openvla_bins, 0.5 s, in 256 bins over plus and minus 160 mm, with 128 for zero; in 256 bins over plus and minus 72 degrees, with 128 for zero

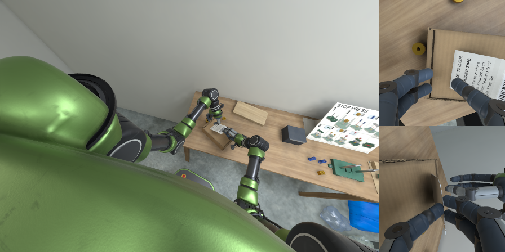R 245 37 860, -62 -46 63, -24 -65 -72, 0, tips 0 -5 145, 12 9 146, -12 8 147. L 166 -35 907, 0 44 90, 67 67 -32, 26, tips 0 22 146, 12 -21 147, -12 -21 146. Base. Camera 919, 0 -44 -90

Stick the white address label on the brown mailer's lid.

133 141 143 108 145 120 0 128 128 128 128 128 128 128 128 128 129 129 128 128 128 128 52 128 128 128 128 128 128 128 128 128 128 128 128
